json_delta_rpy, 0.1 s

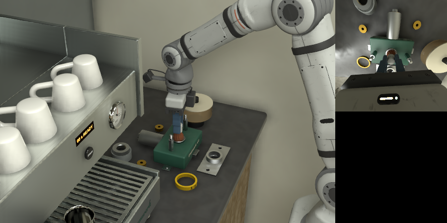R 518 -149 90, 0 0 -100, 15 -99 0, 21. Base. Camera 121 906 864, 32 -78 -54, -93 -37 0

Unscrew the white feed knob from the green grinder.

{"arm": {"position": {"x": 0.1, "y": -0.5, "z": 0.1}, "rotation": {"roll": 0.0, "pitch": 0.0, "yaw": 12.7}, "grip": 0.10}}
